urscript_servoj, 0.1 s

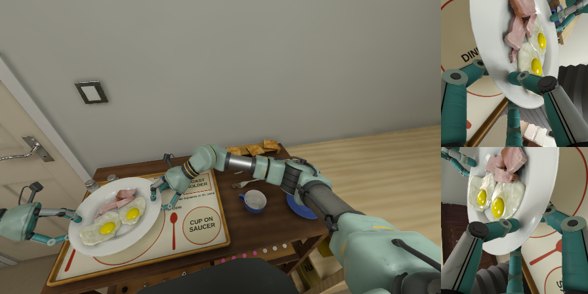R joints 61 22 -73 89 -95 56 -61, 492 108 140, -8 83 -55, 5 -55 -84, 26, tips 0 0 142, 26 17 147, -26 17 147. L joints 58 69 -73 80 -62 81 -118, 473 330 144, 7 -84 -54, 5 -54 84, 27, tips 0 -1 143, 26 -17 147, -26 -17 147. Torso joints 466. Base. Head -15 40. Camera 114 -20 651, 73 -21 -65, -27 -96 0
servoj([1.0611, 0.3778, -1.2817, 1.5574, -1.6606, 0.9843, -1.0658]) # right
rq_move(208) # right
set_thumb([0.000, 0.000, 0.142]) # right
set_index([0.026, 0.017, 0.147]) # right
set_middle([-0.026, 0.017, 0.147]) # right
servoj([1.0046, 1.2013, -1.2704, 1.4001, -1.0881, 1.4170, -2.0588]) # left
rq_move(207) # left
set_thumb([0.000, -0.001, 0.143]) # left
set_index([0.026, -0.017, 0.147]) # left
set_middle([-0.026, -0.017, 0.147]) # left
set_torso([0.466])
set_base([0.000, 0.000, 0.0000])
set_head([-0.2697, 0.6976])

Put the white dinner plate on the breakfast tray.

servoj([1.0613, 0.3836, -1.2816, 1.5709, -1.6655, 0.9808, -1.0552]) # right
rq_move(212) # right
set_thumb([0.000, -0.001, 0.142]) # right
set_index([0.025, 0.014, 0.147]) # right
set_middle([-0.026, 0.015, 0.147]) # right
servoj([1.0041, 1.2088, -1.2689, 1.4132, -1.0867, 1.4111, -2.0529]) # left
rq_move(210) # left
set_index([0.026, -0.015, 0.146]) # left
set_middle([-0.026, -0.015, 0.146]) # left
set_base([0.010, -0.003, 0.0265])
set_head([-0.2698, 0.6965])
